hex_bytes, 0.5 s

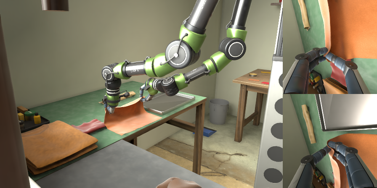R -1 441 1328, -48 70 52, 48 71 -52, 0, tips 0 -5 146, 12 5 147, -12 5 147. L -168 441 1159, -26 71 66, 27 71 -65, 0, tips 0 -3 142, 12 -14 145, -12 -16 146. Base. Camera 534, 0 30 95, 100 1 0

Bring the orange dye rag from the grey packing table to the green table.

8229657177FC816811FFF80080080080080080080080080086895D7267EF84D86BFFF800800800800800800800800800800800800
